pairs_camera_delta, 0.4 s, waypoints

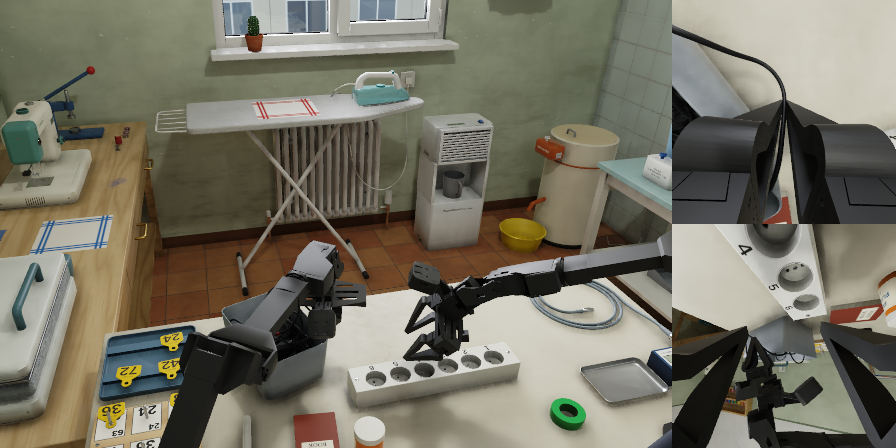R 132 214 1010, -66 57 49, -15 54 -83, 66. L -12 203 1113, 7 74 67, 100 -1 -9, 3. Camera 789, 1 -87 -48

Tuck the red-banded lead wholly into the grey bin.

R: position x=+0 y=+0 z=+0 | L: position x=-15 y=-38 z=-38 rotation rx=-3.2 ry=-9.7 rz=-7.3 grip=-3
